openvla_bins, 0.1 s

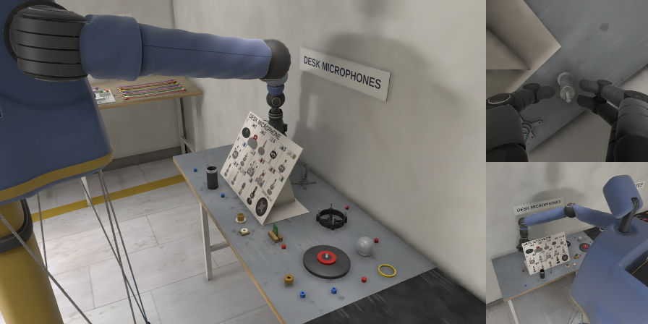R 146 -33 1695, 5 86 51, 36 -49 79, 36, tips 0 -30 159, 15 28 160, -15 28 160. Base. Camera 797, -3 -89 -45

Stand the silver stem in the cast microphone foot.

128 131 129 128 128 128 60 128 128 128 128 128 128 128 128 128 128 128 128
